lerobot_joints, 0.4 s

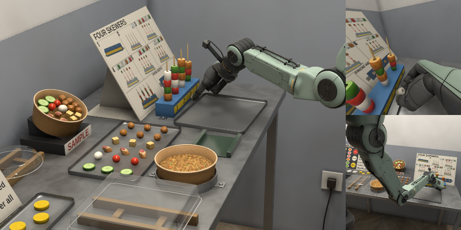R joints -1 23 77 -12 -53 75, 805 11 30, 48 42 -77, 56 -82 -10, 13, tips 19 34 148, 21 80 151, 8 53 89, -13 48 80. Torso joints 636. Base. Camera -542 1154 672, 73 -56 -38, -62 -79 -2
{"j1.pos": -0.7, "j2.pos": 22.5, "j3.pos": 76.7, "j4.pos": -11.9, "j5.pos": -53.1, "j6.pos": 74.6, "grip.pos": 12, "thumb_x.pos": 19.1, "thumb_y.pos": 33.8, "thumb_z.pos": 148.4, "index_x.pos": 20.9, "index_y.pos": 79.7, "index_z.pos": 150.5, "middle_x.pos": 8.3, "middle_y.pos": 52.8, "middle_z.pos": 89.5, "ring_x.pos": -13.2, "ring_y.pos": 48.2, "ring_z.pos": 79.6, "t1.pos": 635.8, "forward.pos": 0.0, "left.pos": 0.0, "turn_left.pos": 0.0}

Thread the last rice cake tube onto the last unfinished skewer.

{"j1.pos": -0.8, "j2.pos": 22.5, "j3.pos": 76.3, "j4.pos": -12.1, "j5.pos": -52.7, "j6.pos": 74.9, "grip.pos": 7, "thumb_x.pos": 19.1, "thumb_y.pos": 37.3, "thumb_z.pos": 148.4, "index_x.pos": 20.9, "index_y.pos": 74.6, "index_z.pos": 150.5, "middle_x.pos": 8.3, "middle_y.pos": 52.9, "middle_z.pos": 89.4, "ring_x.pos": -13.2, "ring_y.pos": 48.3, "ring_z.pos": 80.3, "t1.pos": 635.8, "forward.pos": 0.0, "left.pos": 0.0, "turn_left.pos": 0.0}
